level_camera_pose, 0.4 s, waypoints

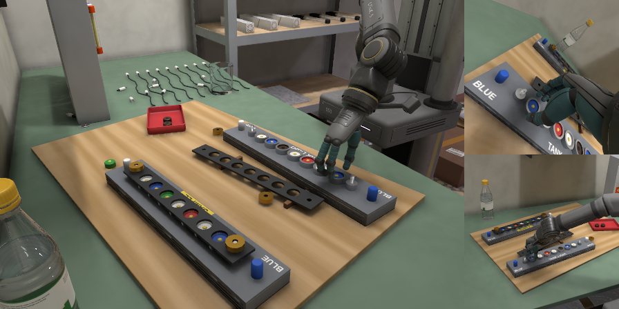R 191 347 582, 0 100 0, -82 -1 -57, 35, tips 13 14 105, 18 62 106, 3 62 105. Base. Camera 411, -1 47 88, 100 3 0
R548587395500600500418499443035t500500500i500500500m500500500 B500500500

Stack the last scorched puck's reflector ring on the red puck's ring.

R541579405500600499418499443051t500492500i500509500m500508500
